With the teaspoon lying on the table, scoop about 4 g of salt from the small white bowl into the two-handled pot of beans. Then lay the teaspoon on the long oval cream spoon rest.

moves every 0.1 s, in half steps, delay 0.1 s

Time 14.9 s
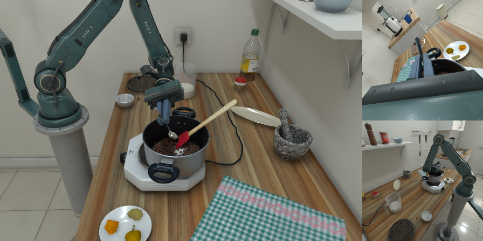C536 R489612402505523403409542505006

hold
R499500498497498499500
hold
R500500500500500500500
hold
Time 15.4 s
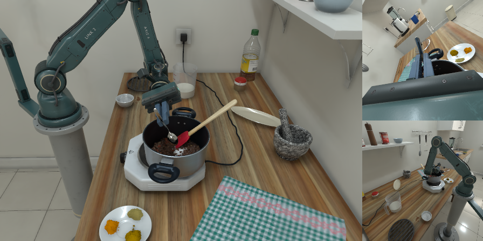C536 R489613401509519402409542500006

hold
hold
hold
R501498502
R503484512504502494500
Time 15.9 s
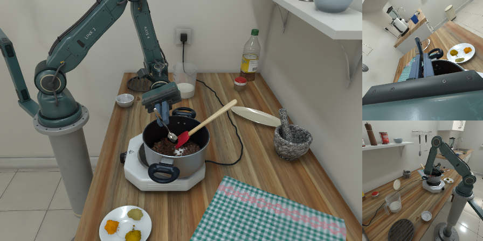C536 R489613402509519402409542500006

R505470526508504488500
R509472546515508480500
R514482562520510476500
R515490570523510473500
R518498571523512473500
